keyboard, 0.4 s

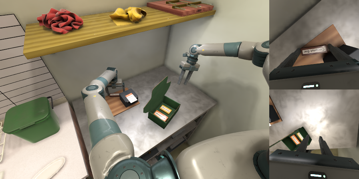R 363 629 708, -17 97 -19, 97 20 13, 44. L -175 783 747, 0 99 11, 100 -1 6, 128. Base. Camera 809, -1 70 71, 100 1 0

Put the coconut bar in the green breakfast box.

L> a1 x3
